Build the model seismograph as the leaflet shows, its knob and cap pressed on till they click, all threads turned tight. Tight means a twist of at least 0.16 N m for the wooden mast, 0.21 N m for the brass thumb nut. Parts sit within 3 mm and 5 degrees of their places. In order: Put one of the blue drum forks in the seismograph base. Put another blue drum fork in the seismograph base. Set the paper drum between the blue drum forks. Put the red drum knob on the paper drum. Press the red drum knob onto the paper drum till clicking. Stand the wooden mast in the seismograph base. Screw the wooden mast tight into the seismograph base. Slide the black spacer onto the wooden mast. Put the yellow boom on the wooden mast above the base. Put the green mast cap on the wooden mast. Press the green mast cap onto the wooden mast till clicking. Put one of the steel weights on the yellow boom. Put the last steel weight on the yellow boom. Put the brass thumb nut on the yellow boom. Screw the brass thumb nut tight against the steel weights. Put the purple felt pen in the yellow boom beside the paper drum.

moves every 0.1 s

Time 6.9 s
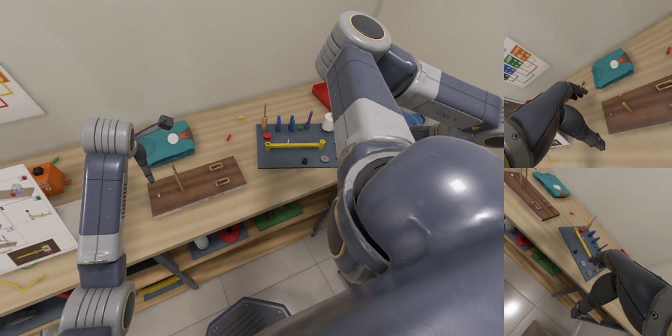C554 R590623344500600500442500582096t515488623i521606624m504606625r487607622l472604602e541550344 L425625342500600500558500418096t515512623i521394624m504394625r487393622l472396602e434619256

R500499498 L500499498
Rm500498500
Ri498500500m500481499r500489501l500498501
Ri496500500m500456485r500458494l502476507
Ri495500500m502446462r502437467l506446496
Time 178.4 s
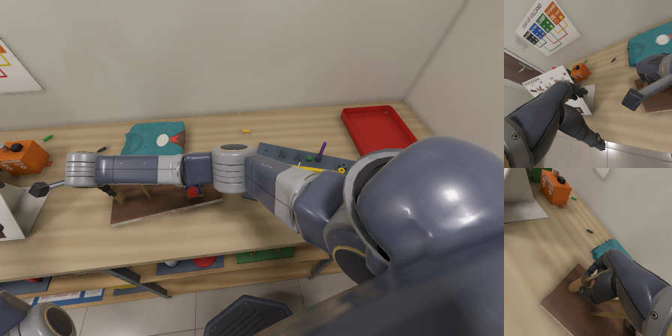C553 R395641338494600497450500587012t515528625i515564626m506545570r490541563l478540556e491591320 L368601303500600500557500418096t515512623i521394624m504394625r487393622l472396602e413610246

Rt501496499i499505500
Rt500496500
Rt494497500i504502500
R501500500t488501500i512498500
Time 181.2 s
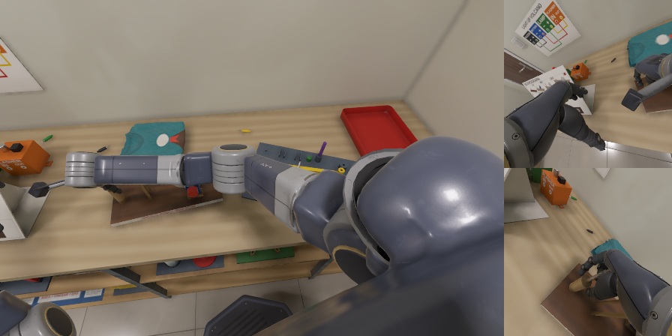C553 R395641338494600497450500587004t499533624i530558625m506545570r490541563l478540556e491591320 L368601303500600500557500418096t515512623i521394624m504394625r487393622l472396602e413610246

Rt508509499i494491498
Rt509506500i496494498
Rt509505500i496494498
Rt510505499i495494497
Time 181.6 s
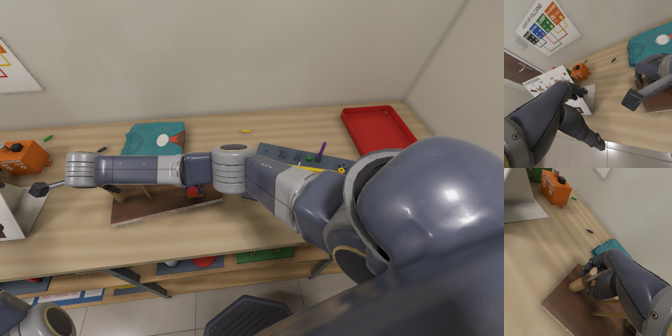C553 R395641338494600497450500587003t502533625i528558626m506545570r490541563l478540556e491591320 L368601303500600500557500418096t515512623i521394624m504394625r487393622l472396602e413610246

Rt511505498i494494497
Rt512506498i493494497
Rt512507498i493493497
Rt511509498i494492498
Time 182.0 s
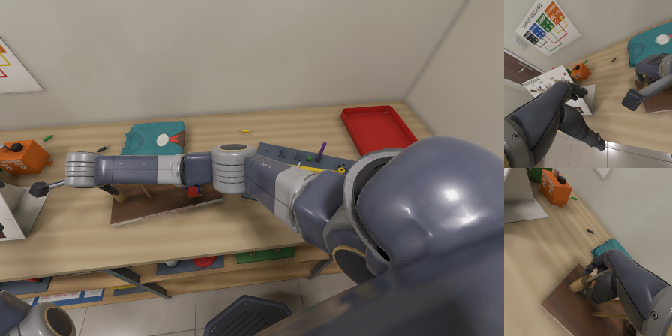C553 R395641338494600497450500587010t509528625i520562626m506545570r490541563l478540556e491591320 L368602303500600500557500418096t515512623i521394624m504394625r487393622l472396602e413610246

Rt510510497
hold
Rt503498500i498502500
Rt502495500i499505500
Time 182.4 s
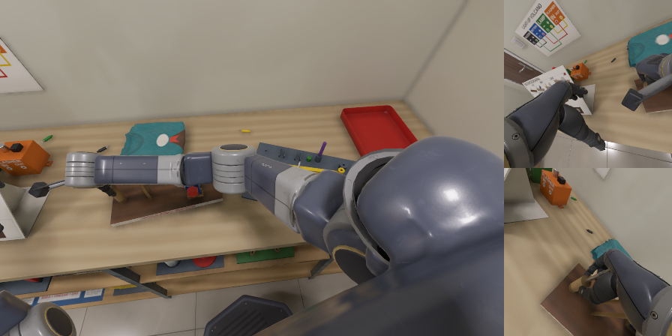C553 R395641338494600497450500587012t516527624i516564627m506545570r490541563l478540556e491591320 L368601303500600500557500418096t515512623i521394624m504394625r487393622l472396602e413610246

Rt499496500i500504499
Rt493498500i506502499
Rt486503500i512497500
Rt484507500i514494500
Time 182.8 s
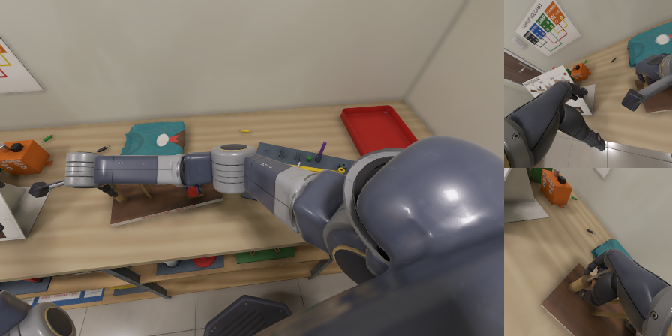C553 R395641338494600497450500587017t509524625i522567626m506545570r490541563l478540556e491591320 L368601303500600500557500418096t515512623i521394624m504394625r487393622l472396602e413610246

Rt489508500i510492500
Rt498509499i503492499
Rt505510499i496490498
Rt509510499i494490497
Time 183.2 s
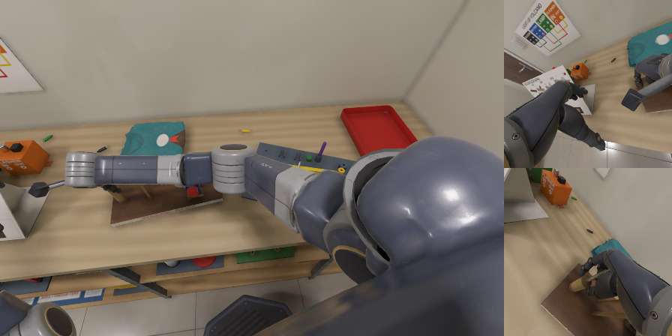C553 R395641338494600497450500587002t500534624i530557625m506545570r490541563l478540556e491591320 L368601303500600500557500418096t515512623i521394624m504394625r487393622l472396602e413610246

Rt509506500i495493498
Rt509505500i495494498
Rt510505499i495494498
Rt510505499i494494498
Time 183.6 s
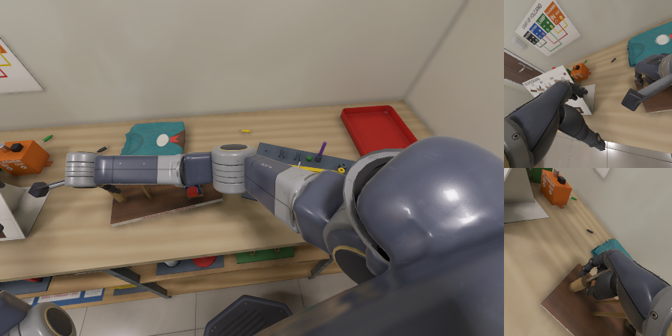C553 R395641338494600497450500587004t503533625i527559626m506545570r490541563l478540556e491591320 L368601303500600500557500418096t515512623i521394624m504394625r487393622l472396602e413610246

Rt511506498i493494497
Rt512507498i493494497
Rt512508498i494493497
Rt511510497i496491497
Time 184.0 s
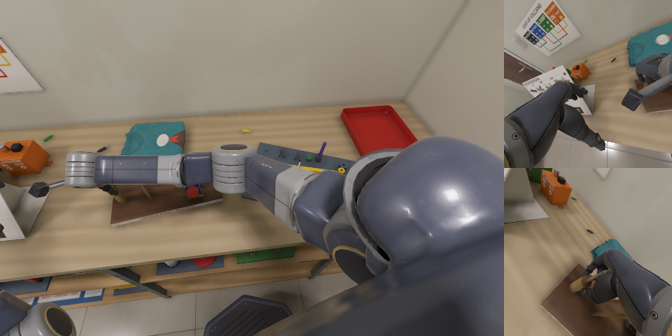C553 R395641338494600497450500587011t510528625i519563626m506545570r490541563l478540556e491591320 L368602303500600500557500418096t515512623i521394624m504394625r487393622l472396602e413610246

hold
Rt504499499i498501500
Rt502496500i498504500
Ri499505500
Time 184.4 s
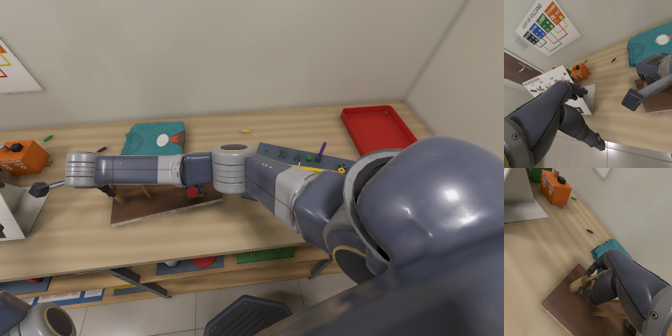C553 R395641338494600497450500587014t517526624i515565626m506545570r490541563l478540556e491591320 L368601303500600500557500418096t515512623i521394624m504394625r487393622l472396602e413610246

Rt495497500i503503500
Rt488501500i510499500
Rt484505500i515495500
Rt486508500i513492500
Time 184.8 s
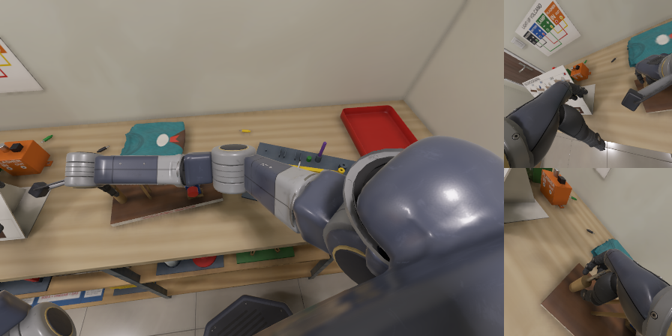C553 R395641338494600497450500587015t505525625i525566626m506545570r490541563l478540556e491591320 L368601303500600500557500418096t515512623i521394624m504394625r487393622l472396602e413610246

Rt494509499i505492499
Rt503510499i498491498
Rt508510499i494490498
Rt509506500
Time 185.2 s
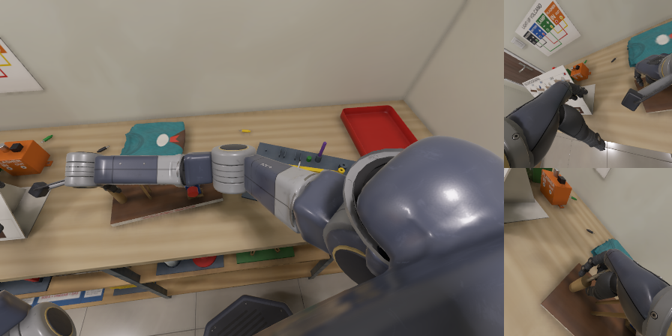C553 R395641338494600497450500587002t500534624i529557625m506545570r490541563l478540556e491591320 L368601303500600500557500418096t515512623i521394624m504394625r487393622l472396602e413610246

Rt509505500i495494498
Rt509505500
Rt510505499i494494497
R502500499t511506498i494494497
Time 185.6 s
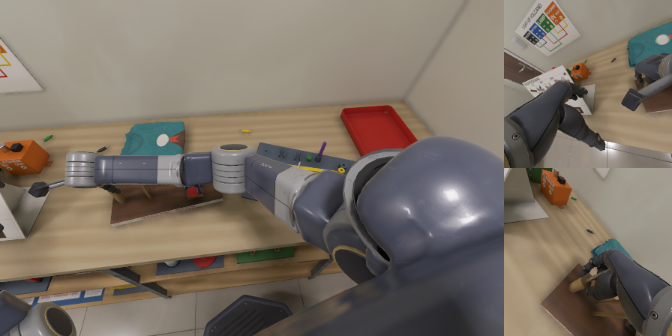C553 R395641338494600497450500587005t503532625i526559626m506545570r490541563l478540556e491591320 L368601303500600500557500418096t515512623i521394624m504394625r487393622l472396602e413610246

Rt512506498i493494497
Rt512507498i494493497
Rt511509497i494491497
Rt509510497
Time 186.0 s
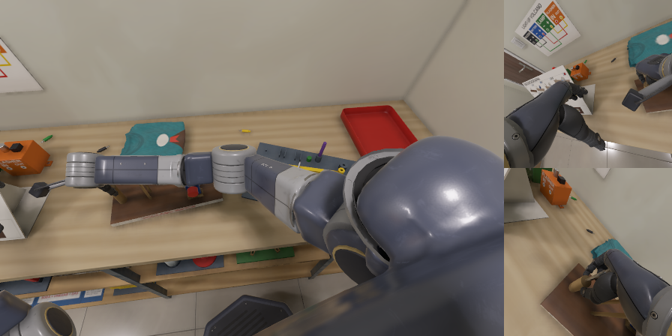C553 R395641338494600497450500587011t512528625i518563626m506545570r490541563l478540556e491591320 L368601303500600500557500418096t515512623i521394624m504394625r487393622l472396602e413610246

Rt504500500i497500500
Rt503497500i499503500
Rt502495500i499504500
Rt498496500i501503500
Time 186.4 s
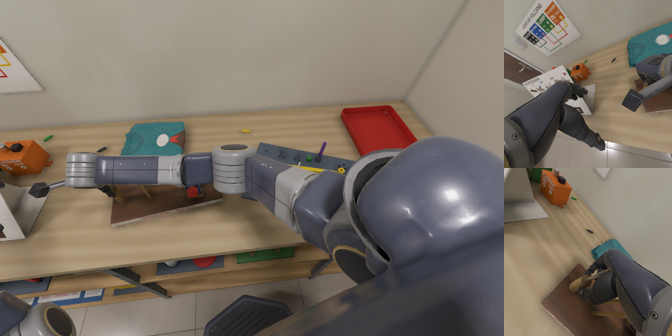C553 R395641338494600497450500587016t517525625i515567626m506545570r490541563l478540556e491592320 L368601303500600500557500418096t515512623i521394624m504394625r487393622l472396602e413610246

Rt491499500i508500500
R501499500t485504500i513496500
Rt484508500i514493500
Rt491508500i509492500
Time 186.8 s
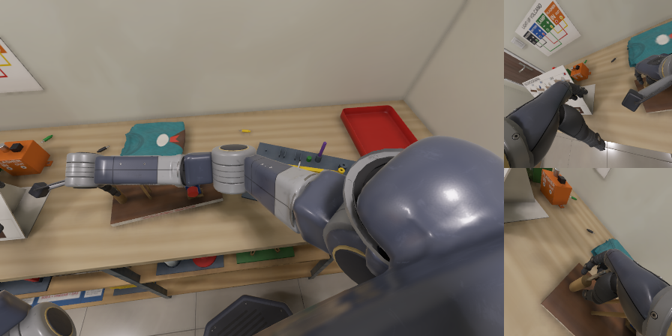C553 R395641338494600497450500587013t502527625i528564626m506545570r490541563l478540556e491591320 L368601303500600500557500418096t515512623i521394624m504394625r487393622l472396602e413610246

Rt500509499i501492499
Rt507510499i495490498
Rt508510499i493490497
Rt508505500i495493498
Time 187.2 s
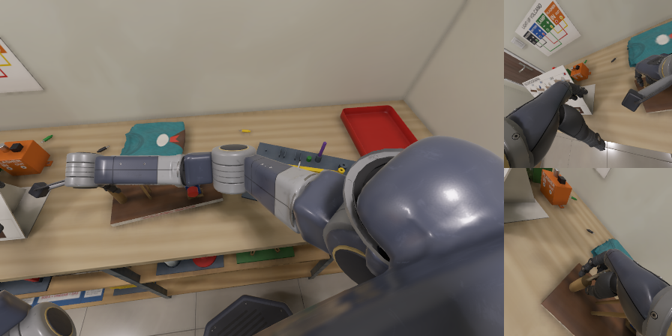C553 R395641338494600497450500587000t502536624i529557626m506545570r490541563l478540556e491591320 L368601303500600500557500418096t515512623i521394624m504394625r487393622l472396602e413610246

Rt508504500i496494498
Rt509504499i495495497
Rt510504498i494495497
Rt511505498i493494497
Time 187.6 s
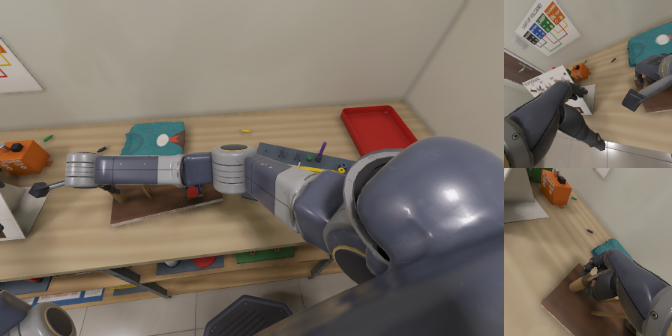C553 R395641338494600497450500587006t505532625i525560626m506545570r490541563l478540556e491591320 L368601303500600500557500418096t515512623i521394624m504394625r487393622l472396602e413610246

Rt511506498i493493497
Rt511508497i494492497
Rt509510497i496491497
Rt507510497
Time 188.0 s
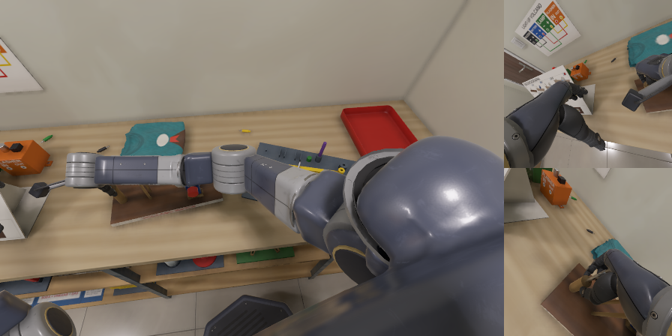C553 R395641338494600497450500587011t514528624i516564626m506545570r490541563l478540556e491591319 L368601303500600500557500418096t515512623i521394624m504394625r487393622l472396602e413610246

Rt503499500i499501500
Rt502496500i499504500
Rt500495500i499504500
Rt494497500i505502500
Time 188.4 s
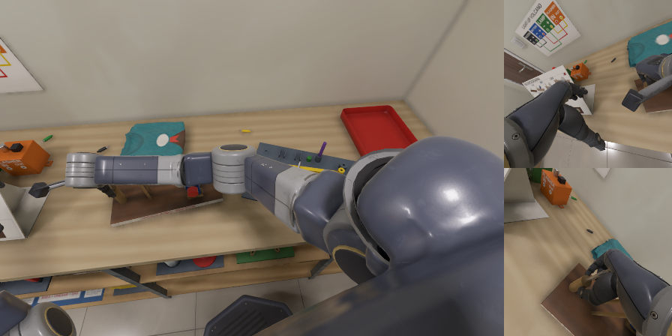C553 R395641338494600497450500587017t517525624i515567626m506545570r490541563l478540556e491591320 L368601303500600500557500418096t515512623i521394624m504394625r487393622l472396602e413610246

Rt487501500i511498500
Rt484506500i515494500
Rt488509500i511492500
Rt496509500i504492499
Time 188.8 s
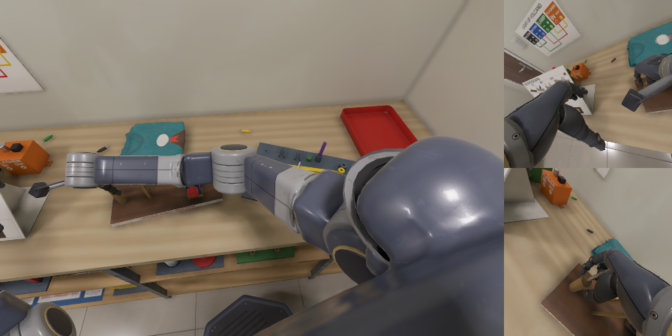C553 R395641338494600497450500587011t500528625i530563626m506545570r490541563l478540556e491591320 L368601303500600500557500418096t515512623i521394624m504394625r487393622l472396602e413610246

Rt504510499i497491498
Rt508510499i494490498
Rt509506500
Ri495494498
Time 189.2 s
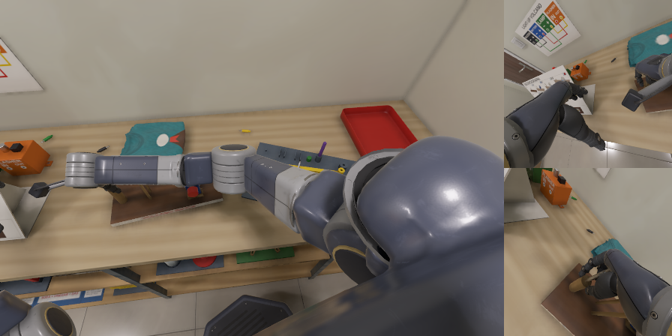C553 R395641338494600497450500587002t501534624i529557626m506545570r490541563l478540556e491591320 L368601303500600500557500418096t515512623i521394624m504394625r487393622l472396602e413610246

Rt509505499i495494497
Rt510505499i494494497
Rt511505498i493494497
Rt512506498i493494497
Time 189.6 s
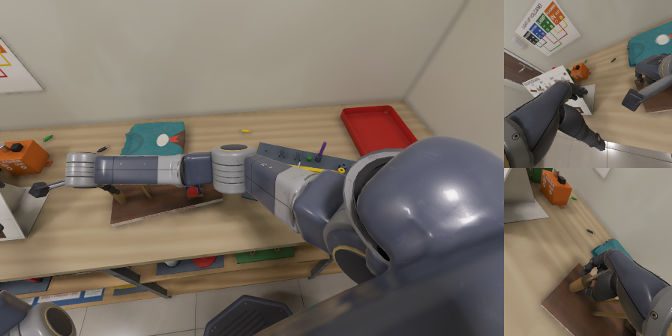C553 R395641338494600497450500587007t505531625i524561626m506545570r490541563l478540556e491591320 L368602303500600500557500418096t515512623i521394624m504394625r487393622l472396602e413610246

Rt512508497i494492497
Rt510509497i495491497
Rt508510497
Rt503500500i497501500
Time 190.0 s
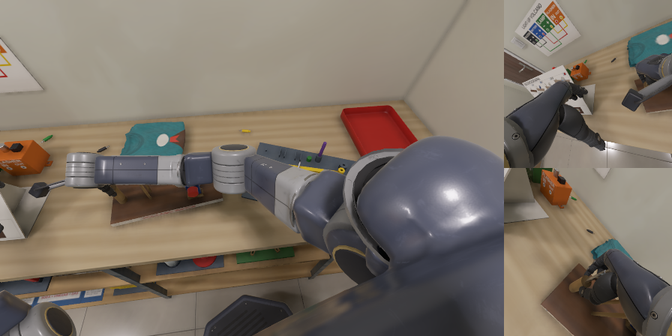C553 R395641338494600497450500587012t515528624i516564626m506545570r490541563l478540556e491591320 L368601303500600500557500418096t515512623i521394624m504394625r487393622l472396602e413610246

Rt502497500i499503500
Rt501495500i499504500
Rt497496500i503503500
Rt490500500i509500500
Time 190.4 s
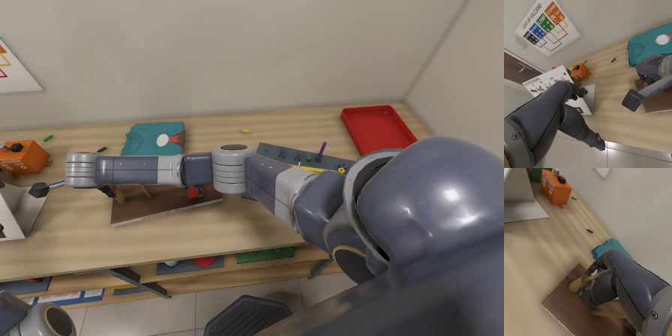C553 R395641338494600497450500587018t516524625i515568626m506545570r490541563l478540556e491591320 L368601303500600500557500418096t515512623i521394624m504394625r487393622l472396602e413610246

R501500500t484505500i514496500
Rt485508500i514493500
Rt492508500i507492500
Rt501509500i499491499
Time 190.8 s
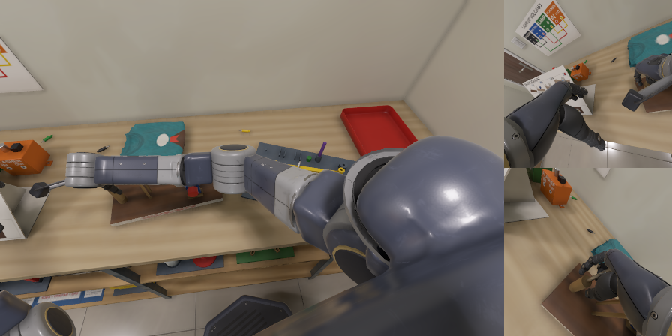C553 R395642338494600497450500587008t498530625i532562626m506545570r490541563l478540556e491591320 L368601303500600500557500418096t515512623i521394624m504394625r487393622l472396602e413610246

Rt508511499i494489497
Rt508510499i494490497
Rt508505500i495494498
Rt508505500
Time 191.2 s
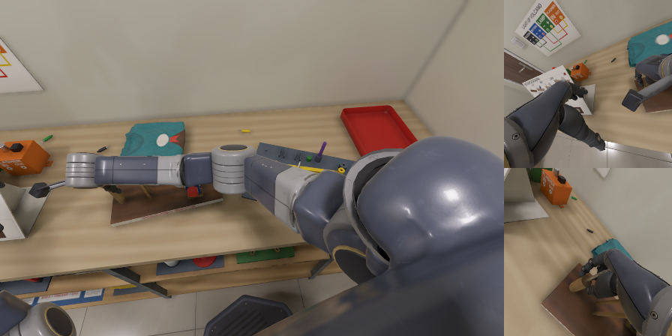C553 R395642338494600497450500587002t501534625i528557626m506545570r490541563l478540556e491592319 L368601303500600500557500418096t515512623i521394624m504394625r487393622l472396602e413610246

hold
Rt508506499
Rt508506499i496494498
Rt508506499
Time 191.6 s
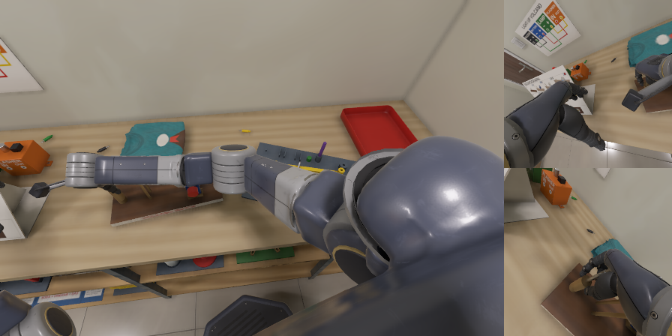C553 R395642338494600497450500587005t503532625i527559626m506545570r490541563l478540556e491592319 L368601303500600500557500418096t515512623i521394624m504394625r487393622l472396602e413610246

Rt508507499
Ri497493497
hold
Rt503506499i498495498
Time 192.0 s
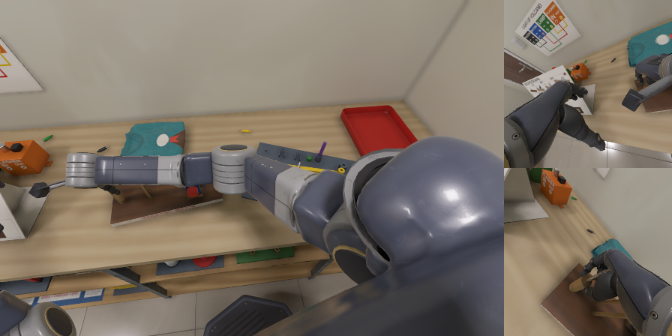C553 R395642338494600497450500587007t505531625i525560626m506545570r490541563l478540556e491592319 L368601303500600500557500418096t515512623i521394624m504394625r487393622l472396602e413610246

Rt499500499i501500499
Rt497497500i503504500
Rt499496500i501504500
Rt504495500i497505500
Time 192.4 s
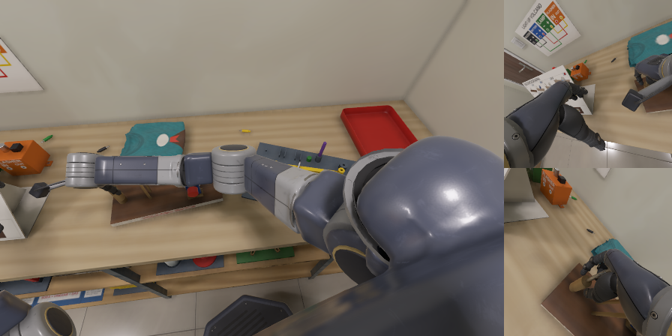C553 R395642338494600497450500587011t502528625i527564626m506545570r490541563l478540556e491592319 L368601303500600500557500418096t515512623i521394624m504394625r487393622l472396602e413610246

Rt509495500i492504500
Rt511496500i490503500
Rt499501500i501500500
Rt501501500i498501500m500499502r500499501l500500501
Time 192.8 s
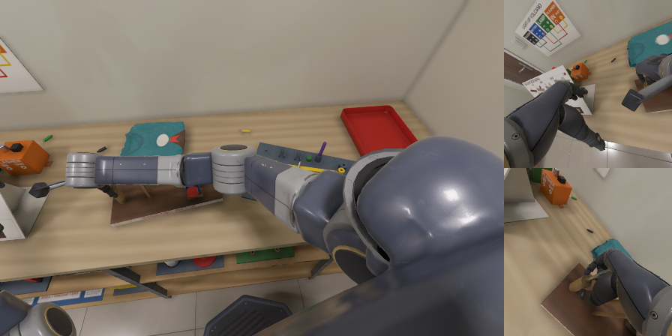C553 R395642338494600497450500587018t512524625i519568626m506545570r490541563l478540556e491591319 L368601303500600500557500418096t515512623i521394624m504394625r487393622l472396602e413610246

Rt504500500i497502500m500499504r500499503l500500502
Ri494502500m500499504
Rt503508500i497495500l501499503
Rt500507500l501499502
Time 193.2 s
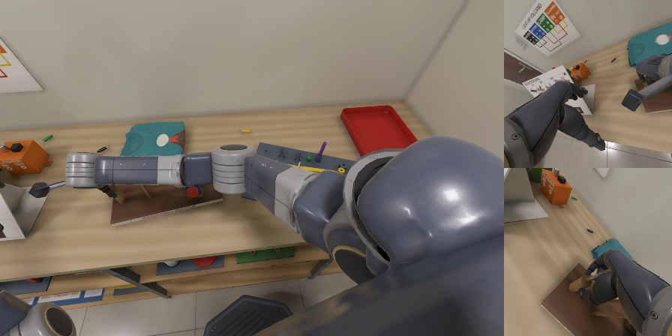C553 R395642338494600497450500587015t515526625i515568626m506544574r490540566l478540558e491591320 L368601303500600500557500418096t515512623i521394624m504394625r487393622l472396602e413610246

Rt500507499i500492499
Rt500504499i500496499
Rt501508498i501492498m500500498r500500499l500500499
Rt501512497i502489497m500500497r500500497l500500497
Rm500500497l501500497
Rm500500497r500500497
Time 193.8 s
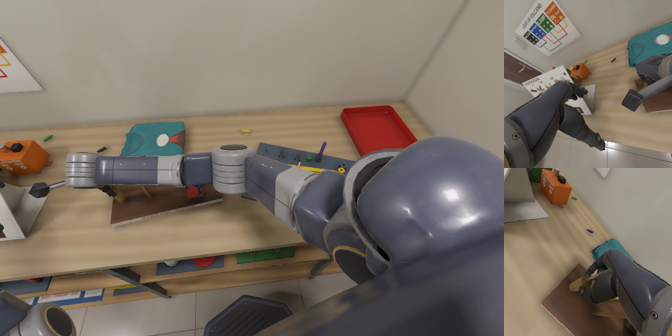C553 R395642338494600497450500587011t515528625i515564626m507544572r490540563l479539557e491591319 L368601303500600500557500418096t515512623i521394624m504394625r487393622l472396602e413610246

Rm500500497r500500497l501501498
Rm500500497l500500498
Rm500500497r500500497l500500498
Rm500500497l500500498
Rm500500497r500501497l500501498
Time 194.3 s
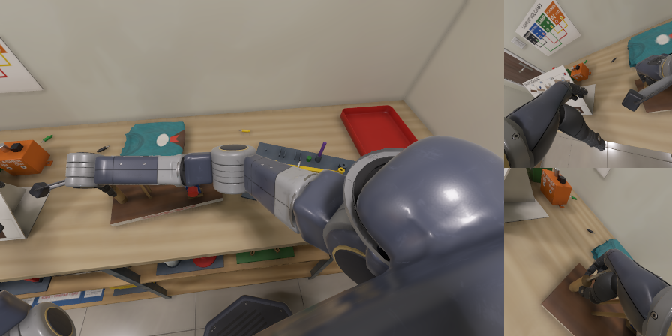C553 R395642338494600497450500587011t515529625i515565626m507544567r491540559l479540554e491592320 L368601303500600500557500418096t515512623i521394624m504394625r487393622l472396602e413610246

hold
Rm500500497l500501498
Rr499501499
hold
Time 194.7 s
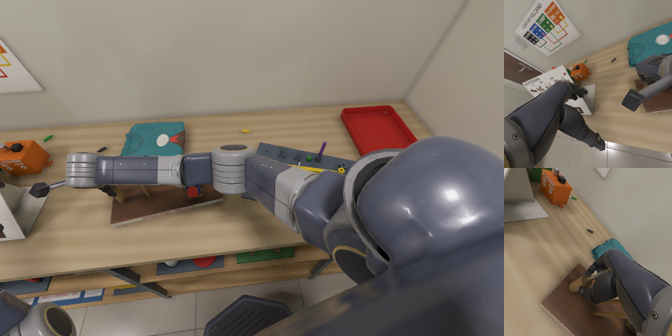C553 R395642338494600497450500587011t515529625i515565626m507544564r490541557l478541551e491592320 L368601303500600500557500418096t515512623i521394624m504394625r487393622l472396602e413610246

Rm500501498r499501499l500501499
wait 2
Rt501504499i501496499m500499502r500499501l500499501
Rt500496500i500504500m500499503r500499502l500499502
Rt498496500i501505500m500499504r500499503l501499502
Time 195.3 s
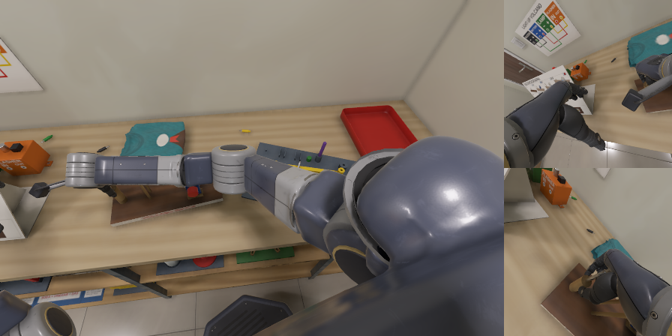C553 R395642338494600497450500587014t515526625i516567626m507544565r490541558l478541552e491592320 L368601303500600500557500418096t515512623i521394624m504394625r487393622l472396602e413610246

Rt493498500i507503500r500500503l501500502
Rt487502500i512498500m500500502l501500502
Rt486506500i514493500m500500502r500500502
Rt490508500i509492500
